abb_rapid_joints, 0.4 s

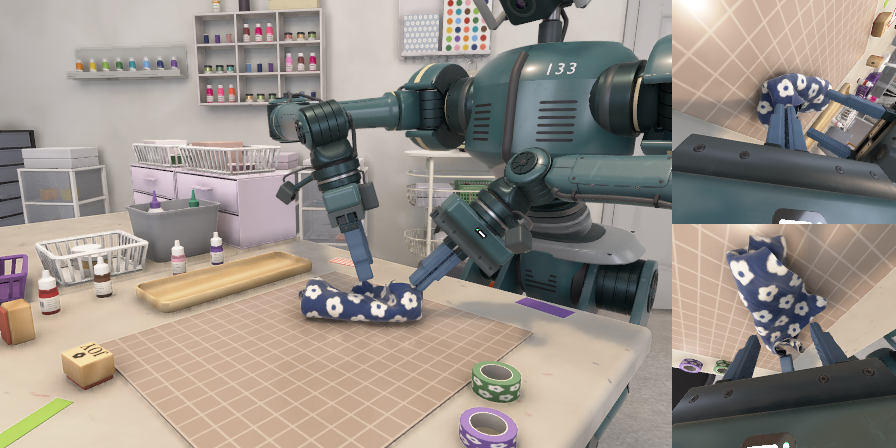R joints 85 34 -90 99 -79 80 -69, 425 -74 76, -17 23 -96, -74 -67 -3, 68. L joints 71 37 -96 132 -150 60 149, 380 -6 58, 47 -52 -71, 49 -52 70, 2. Torso joints 273. Base. Camera 889 360 271, -67 -71 -21, -73 68 -1
T_ROB_R: MoveAbsJ [85.0,34.2,-90.3,99.1,-79.5,79.6,-69.4], vmax, fine, tool0;
T_ROB_R: g_MoveTo 67.6;
T_ROB_L: MoveAbsJ [71.1,37.3,-95.7,131.9,-149.5,60.0,149.5], vmax, fine, tool0;
T_ROB_L: g_MoveTo 2.2;
Set_torso [272.8];
Set_base [0.0,0.0,0.0];

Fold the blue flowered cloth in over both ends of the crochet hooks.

T_ROB_R: MoveAbsJ [85.7,30.8,-90.7,95.6,-79.2,81.5,-69.0], vmax, fine, tool0;
T_ROB_R: g_MoveTo 91.4;
T_ROB_L: MoveAbsJ [71.5,38.1,-95.3,133.2,-148.9,60.5,149.4], vmax, fine, tool0;
T_ROB_L: g_MoveTo 6.1;
Set_base [0.1,0.1,0.0];
